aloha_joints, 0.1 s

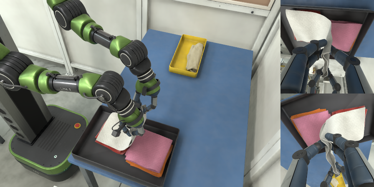R joints -5 39 63 -5 -65 -163, 753 -151 186, -4 11 -99, -99 16 5, 0, tips 0 -8 146, 12 4 148, -12 4 148. L joints -20 48 46 -3 -56 -156, 753 -44 188, -5 -21 -98, 100 -1 -5, 0, tips 0 5 146, 12 -9 148, -12 -7 148. Torso joints 705. Base. Camera 946 -536 892, -25 60 -75, 92 39 0
[-0.341, 0.835, 0.811, -0.053, -0.971, -2.716, 0.00, 0.000, 0.005, 0.146, 0.012, -0.009, 0.148, -0.012, -0.007, 0.148, -0.093, 0.684, 1.094, -0.079, -1.127, -2.842, 0.00, 0.000, -0.008, 0.146, 0.012, 0.004, 0.148, -0.012, 0.004, 0.148, 0.705, 0.000, 0.000, 0.000]

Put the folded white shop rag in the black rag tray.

[-0.343, 0.822, 0.836, -0.060, -0.977, -2.714, 0.00, 0.000, -0.020, 0.131, 0.012, 0.012, 0.137, -0.012, 0.013, 0.138, -0.093, 0.675, 1.110, -0.079, -1.128, -2.846, 0.00, 0.000, 0.017, 0.132, 0.012, -0.017, 0.137, -0.012, -0.017, 0.137, 0.705, 0.000, 0.000, 0.000]
